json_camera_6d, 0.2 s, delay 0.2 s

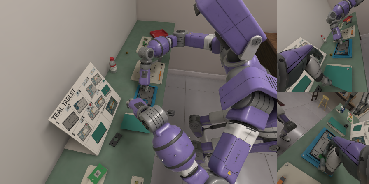R 54 -26 1001, 6 52 85, -16 84 -51, 5, tips 18 32 107, 18 60 108, 6 45 62, -10 43 56. L 0 99 726, -9 52 85, 45 78 -43, 83, tips 15 3 124, 21 -96 125, 4 -96 125, -12 -96 122. Base. Camera 714, -2 -69 -72
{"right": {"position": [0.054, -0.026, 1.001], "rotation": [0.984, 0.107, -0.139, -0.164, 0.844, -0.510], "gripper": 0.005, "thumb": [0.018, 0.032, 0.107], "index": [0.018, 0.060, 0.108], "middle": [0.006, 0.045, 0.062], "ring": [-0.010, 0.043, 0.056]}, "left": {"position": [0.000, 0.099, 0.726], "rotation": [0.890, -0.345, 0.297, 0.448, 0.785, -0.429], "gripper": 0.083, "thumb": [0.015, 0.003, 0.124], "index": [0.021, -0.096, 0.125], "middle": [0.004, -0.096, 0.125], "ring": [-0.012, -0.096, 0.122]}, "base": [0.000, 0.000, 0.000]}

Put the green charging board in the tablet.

{"right": {"position": [0.054, -0.023, 1.003], "rotation": [0.986, 0.103, -0.134, -0.158, 0.844, -0.513], "gripper": 0.000, "thumb": [0.017, 0.036, 0.104], "index": [0.019, 0.054, 0.106], "middle": [0.006, 0.045, 0.062], "ring": [-0.010, 0.042, 0.056]}, "left": {"position": [0.000, 0.099, 0.726], "rotation": [0.890, -0.345, 0.297, 0.448, 0.785, -0.429], "gripper": 0.084, "thumb": [0.015, 0.003, 0.124], "index": [0.021, -0.096, 0.125], "middle": [0.004, -0.096, 0.125], "ring": [-0.013, -0.097, 0.122]}, "base": [0.000, 0.000, 0.000]}
